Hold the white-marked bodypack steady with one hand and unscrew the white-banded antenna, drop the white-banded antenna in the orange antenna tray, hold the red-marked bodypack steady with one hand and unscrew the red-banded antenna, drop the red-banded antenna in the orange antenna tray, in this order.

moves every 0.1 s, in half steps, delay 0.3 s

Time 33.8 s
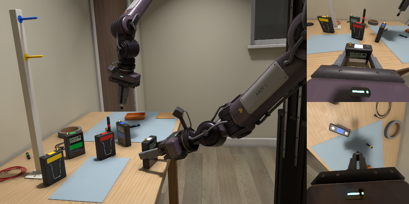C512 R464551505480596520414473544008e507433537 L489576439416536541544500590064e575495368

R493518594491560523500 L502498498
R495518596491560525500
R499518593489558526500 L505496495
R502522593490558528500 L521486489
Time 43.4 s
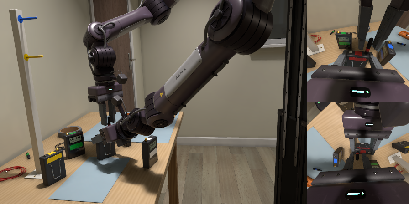C512 R458558459500600500439500421026e504463512 L452569457435541564570500571065e540489376

hold
hold
R504498499502492500500
R504498499502456500500
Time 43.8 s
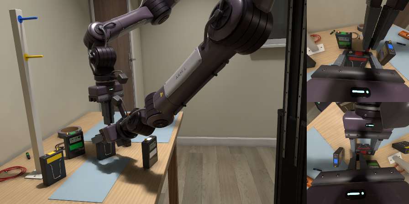C512 R459558459499600500439499421008e505463512 L452569457435541564570499571065e540489376

R504498499500418500500
R504498499502400500500e479474495
R504498499502396500500
R502498500502398498500
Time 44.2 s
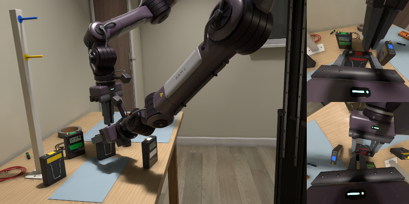C512 R459558459499600500459499409008e504462512 L452569457435540564570499572065e540489376

R504498499502398498500
R504498499502398500500e480474489
R504498499502398500500
R504498499502398500500
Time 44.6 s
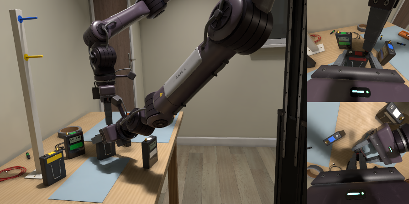C512 R459558459500600499536499407008e501457512 L452569457435541564570499571065e540489376

R504498497502398500500
R504498497502398500500
R504498499502398500500e481472482
R504496499502398500500 L502500498
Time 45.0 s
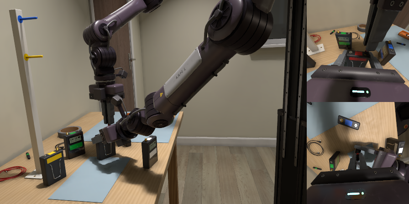C512 R459558459500600499591500460008e497452512 L452569457435541564570499571065e540489376

R504496499502398498500
R504496497502398498500
R504496499502398500500e483472478
R506496499500398500500
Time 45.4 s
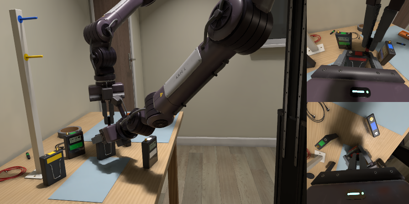C512 R459558459500600499593501536008e494446509 L452569457435541564570499571065e540489376

R504496499502396498500
R504496499502396498500
R504496499502398498500
R504496499502400500500e494494483
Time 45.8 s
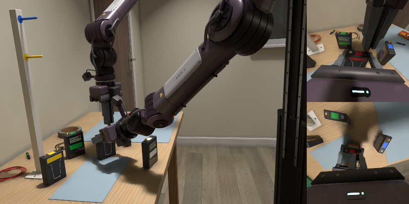C512 R459558459499600499540501592008e491440507 L452569457435541564570499571065e540489375

R504496499502398500500e499502492
R504496501502398500500e497502490
R504496501502398500500e497502490
R504496499502398500500e499504494
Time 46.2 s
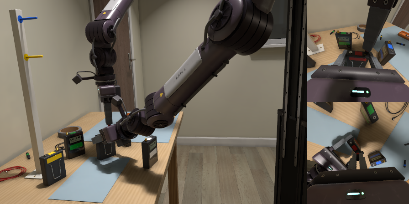C512 R459558459500600500463500593008e489436503 L452569457435540565570499571065e540489375

R502496500502398500500e499502494
R502496500502398500500e499502494
R502496500502398500500e499502494
R502494500502398500500
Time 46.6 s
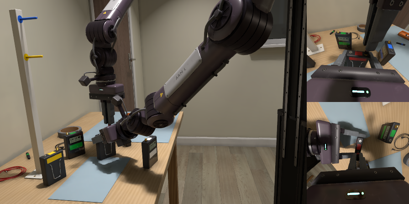C512 R459558459499600500408499539008e489436503 L452569457435540564570499571065e540489376

R502494500502398500500
R502494498502398500500
R504494497502406500500
R504494499502440498500
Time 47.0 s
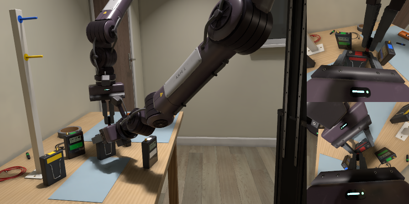C512 R459558459499600500407499462008e489435503 L452569457435540564570499571065e540489376

hold
hold
hold
R504496499500500500514
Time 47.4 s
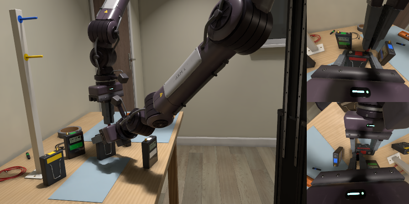C512 R459558459499600500441499419008e487429498 L452569457435540564570499571065e540489376

R504496499500500500513
hold
hold
hold
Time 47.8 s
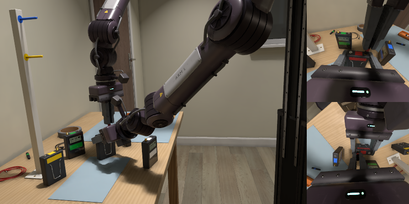C512 R459558459499600499442499419008e487429498 L452569457435540564570499571065e540489376

hold
R502498498500524500500
R502498498500568500500
R502500500500596500500
R502500500500604498500
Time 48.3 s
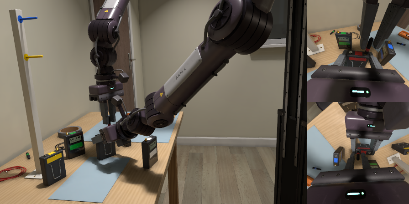C512 R459557459499600500441499419021e487429498 L452569457435540564570499571065e540488376

R502498500500606500500e516548528
R502498500500606500500
R502500502500606500500
R502498498500606500500
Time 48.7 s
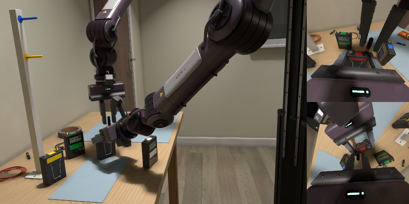C512 R459557459500600500404500470021e489434502 L452569457435541564570499571065e540489376

R504500497500606500500
R502500498500604500500
R502498500502604500500
R502498500502606500500
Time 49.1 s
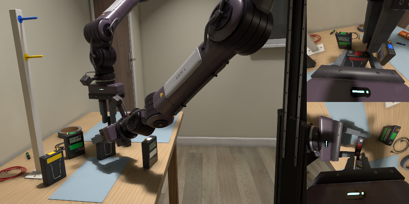C512 R459557459500600500413500550021e493443508 L452569457435540564570499571065e540489375

R502500498500606500500
R502500498500604500500
R504498497500604500500
R504498497500606500500
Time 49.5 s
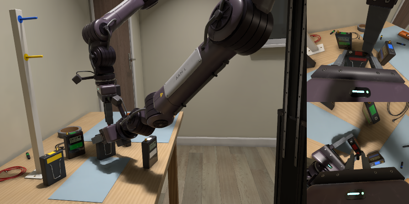C512 R459557459501600501476500597021e496449510 L452569457435540564570499571065e540489375

R502500500500606500500e508516499
R502500500500606500500
R502498498500606500500
R502498498502604500500
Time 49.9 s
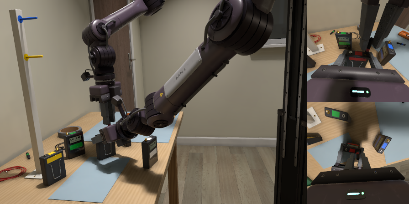C512 R459558459501600500554500584021e499455512 L452569457435540564570499571065e540489375

R502498500502604500500
R502500498500606500500
R502500500500606500500
R502498498500606500500e511516494
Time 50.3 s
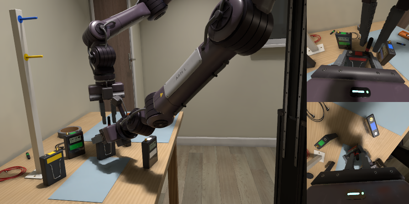C512 R459558459501600500598500518021e502459512 L452569457435541564570500571065e540489375

R502498498500606500500
R502500498500604500500
R504500499500604500500
R504498499500606500500
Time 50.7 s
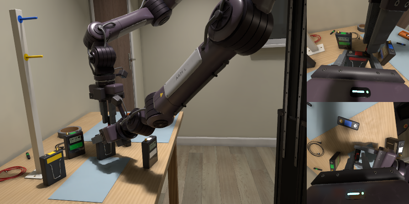C512 R459558459500600499581500441021e505464512 L452569457435540564570500571065e540489375

R502498498500606500495
R502500498500604500500
R502500498500604500500
R502498498500606500500e510516486
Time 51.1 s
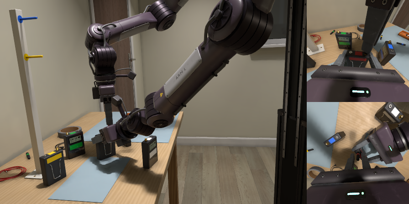C512 R459558459500600499512500401021e510469511 L452569457435540564570500571065e540489376

R502498500500582500500
R502498500500538500500
hold
hold
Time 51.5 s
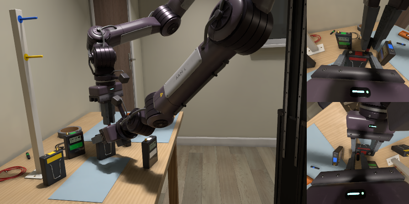C512 R459558459500600500436500423016e513474509 L452569457435540564570500571065e540489376

R504498497500498500484
hold
hold
hold
hold
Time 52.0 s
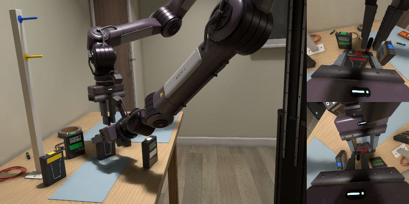C512 R459558459500600500424500434016e514475508 L452569457435540564570500571065e540489376

hold
R502500500502476500500
R502498500502434500500
R502498500500404500500
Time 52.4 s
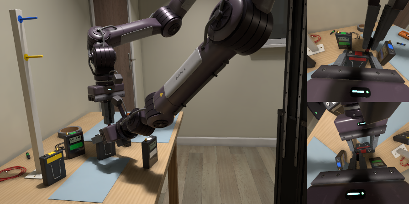C512 R459558459499600500425499434008e514475508 L452569457435540564570500571065e540489376

R502498500500394500500
R504498499502394500500
R504498499502396500500
R504498499502396500500
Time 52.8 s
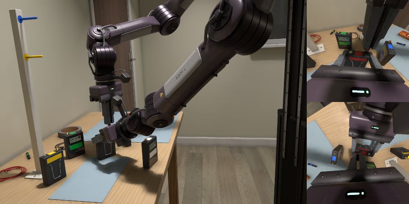C512 R459558459499600499460499408008e512472510 L452569457435541564570499571065e540489375

R504498499502394500500e476472499
R504498497502394498500
R502498500502394498500
R504498499502394500500
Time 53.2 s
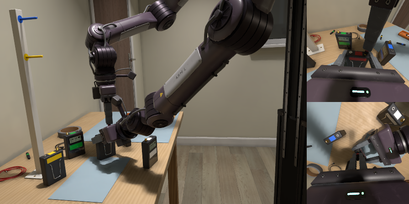C512 R459558459499600499539500408008e509468512 L452569457435541564570499571065e540489375

R504498499502396500500
R504498497502396500500
R504498497502394500500
R504496499500394498500
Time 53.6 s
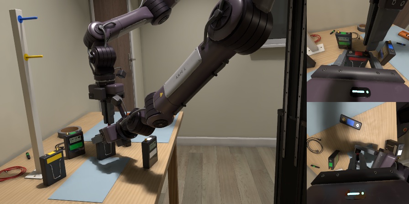C512 R459558459500600499594500465008e504462512 L452569457435541564570499571065e540489376

R504496499500394498500
R504496497502394500500e478472489
R504496497502394500500
R504496499502394498500
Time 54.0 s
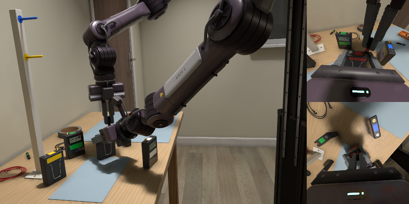C512 R459558459500600499590501544008e501458512 L452569457435540564570499571065e540489376

R504496499502394498500
R504496499502394498500
R506496499502396500500
R504496499502396500500
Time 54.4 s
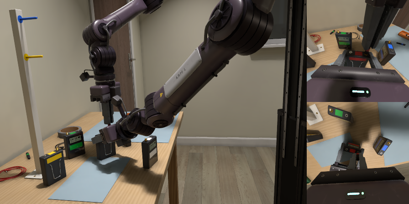C512 R458558459500600499530501596008e497452511 L452569457435541564570499571065e540489375

R504496499502394500500
R504496499502394500500e481468476
R504496499502394500500
R502496500502394500500
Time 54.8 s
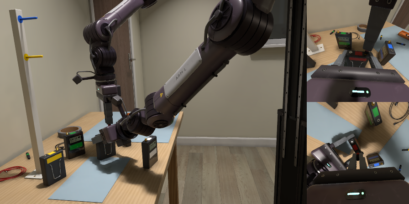C512 R459558459500600499451500587008e495447510 L452569457435540564570500571065e540489375

R502496500504394499500
R502494500504394499500e492482483
R502494500502394500500
R504496499502396500500
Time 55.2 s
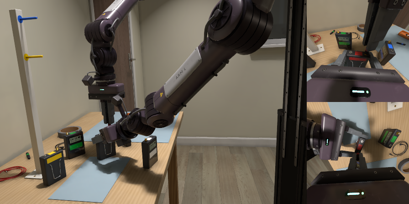C512 R459558459499600499403500524008e491440507 L452569457435541564570500571065e540489376

R504494499502394500500
R504494499502418498500
R502494500502462498500
hold
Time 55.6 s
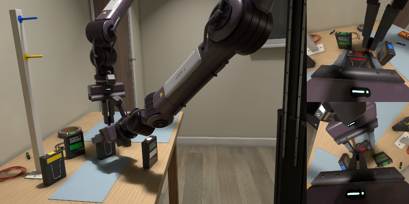C512 R459558459499600500416499446008e489435503 L452569457435541564570499571065e540489375

hold
R504496499500500500515
R504496499500500500513
hold
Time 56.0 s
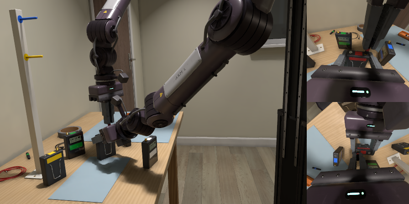C512 R459558459499600500441499419008e488432501 L452569457435541564570499571065e540489375

hold
hold
R502498498
R502498498502508500500
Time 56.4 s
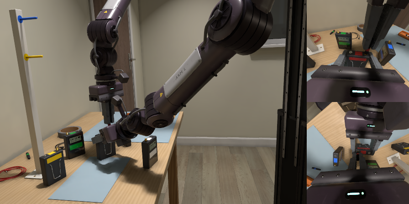C512 R459558459499600500441499419010e488432501 L452569457435541564570499571065e540489376

R502498498500544500500
R502500498500582500500
R502500500500600498500
R502498500500602500500
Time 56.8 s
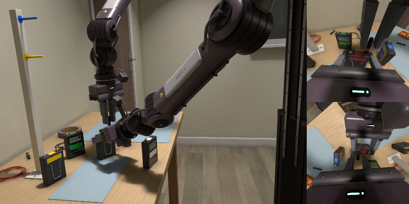C512 R459557459499600500439500421021e488432501 L452569457435540564570499571065e540489376

R502498500500602500500
R502500500500602500500
R502500498500602500500
R502498498500600500500
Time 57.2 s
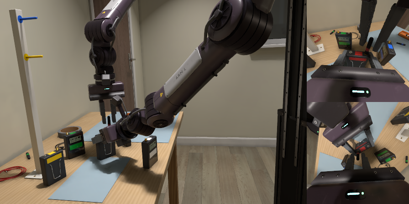C512 R459557459500600500402500478021e490438505 L452569457435540564570499571065e540489376

R502498498500602500500
R504500499500602500500
R504500499500600500500
R502498498502600500500
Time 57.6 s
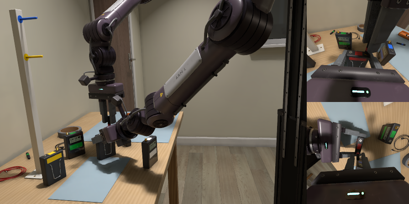C512 R459557459500600500416500554021e493444508 L452569457435540564570499571065e540489376

R502498498502602500500
R502498498500602500500
R502500500500602500500
R502500500500602500500
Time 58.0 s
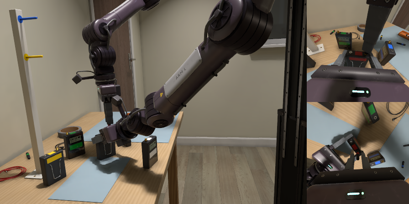C512 R459557459501600500478500598021e496450510 L452569457435540564570499571065e540489376

R504498497500602500500
R502498498502600500500
R502500498502600500500
R502500498500602500500e510518497
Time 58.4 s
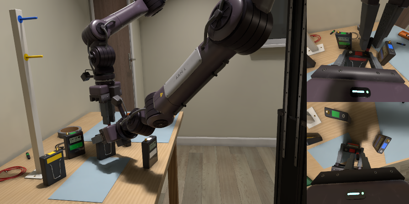C512 R459557459501600500554500584021e500456512 L452569457435540564570499571065e540489376

R502498500500602500500
R502498500500602500500
R504500497500602500500
R504498497500600500500
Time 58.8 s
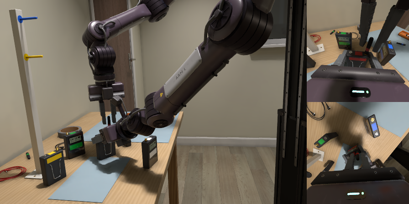C512 R459558459501600499598500522021e503461512 L452569457435540564570499571065e540489376

R502498498500600500500
R502498498500602500500
R502500498500602500500
R502500498500602500495
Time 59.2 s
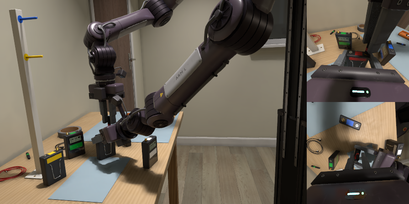C512 R459558459500600499585500447021e507466512 L452569457435540564570499571065e540489375

R502500500500602500500
R504498499500602500500e509514489
R504498497500602500500
R502498498500594500500
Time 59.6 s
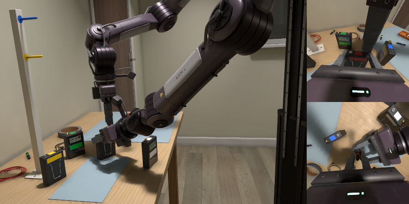C512 R459558459499600499522500402021e510471510 L452569457435540564570499571065e540489375

R502500500500556500500
R502498498500518500500
hold
R502498498500500500484
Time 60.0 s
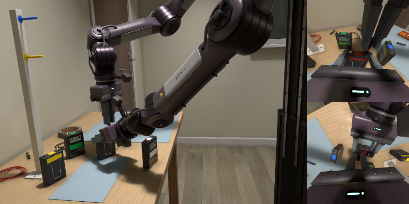C512 R459558459500600500448500415016e514474509 L452569457435540564570499571065e540489376

hold
hold
hold
hold
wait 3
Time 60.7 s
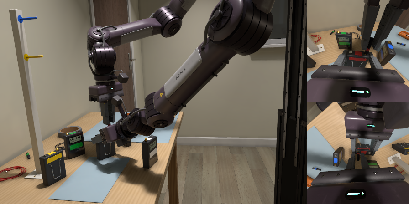C512 R459558459500600500441500419016e514475508 L452569457435540564570499571065e540489376

R502498500502492500500
R502498500502456500500
R502498500500418500500
R502498500500402500500
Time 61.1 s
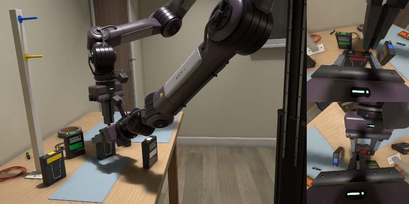C512 R459558459499600499441499419008e514475508 L452569457435540564570499571065e540489376

R504498499502398500500
R504498499502398500500
R504498499502398500500
R504498499502400500500
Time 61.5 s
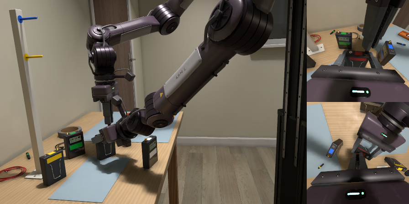C512 R459558459499600499490499401008e512472510 L452569457435541564570499571065e540489375

R504498499502398500500
R504498499502398500500e475472497
R504496499502398500500
R504496499502398498500
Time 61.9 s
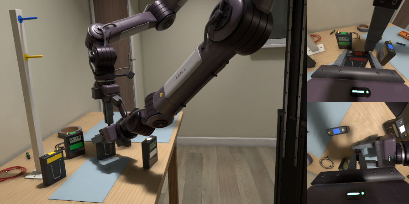C512 R459558459499600499563500422008e508468512 L452569457435540564570499571065e540489375

R504496497502400498500
R504496497502400500500
R504496499502398500500
R504496499502398498500
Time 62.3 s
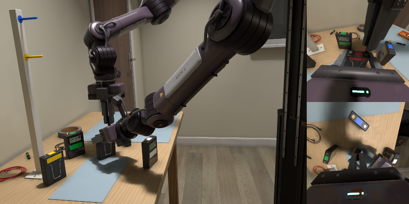C512 R459558459500600499599500490008e504462512 L452569457435540564570500571065e540489375

R504496499502398498500
R504496499502398500500
R506496499502398500500
R506496499502398498500
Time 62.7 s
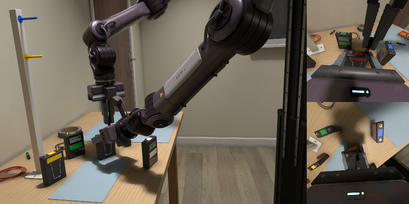C512 R459558459500600499578500563008e501458512 L452569457435540564570499571065e540489375

R504496499502398498500
R504496499502398498500e479470483
R504496499502398498500
R504496499502398500500
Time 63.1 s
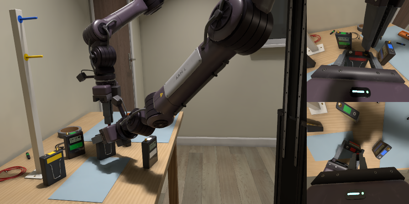C512 R459558459499600500511500599008e498453512 L452569457435540564570499571065e540489375

R504496499502398500500
R504494499502398500500
R504494499502398500500
R502494500502398500500
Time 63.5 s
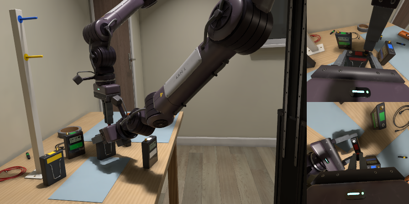C512 R459558459500600499437500578008e495447510 L452569457435541564570499571065e540489376

R502494500502398500500
R502494500502398500500
R502494498502398500500
R502494498502398500500
